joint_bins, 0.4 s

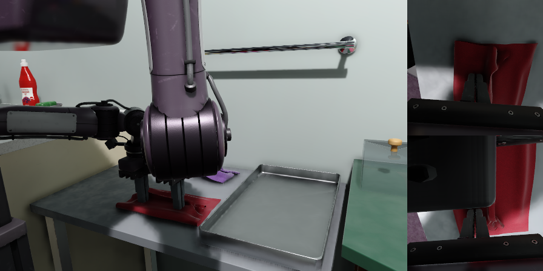R joints -8 7 -31 96 -17 -85 -40, 336 -51 752, 0 0 -100, 100 -3 0, 3. L joints -10 7 -30 97 -13 -84 -48, 336 61 750, 0 1 -100, 100 -3 0, 2. Torso joints 811. Base. Camera -257 -432 1104, 86 44 -25, 44 -90 -4

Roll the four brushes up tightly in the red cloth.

128 128 128 127 128 129 128 15 128 128 127 126 128 129 128 14 128 128 128 128
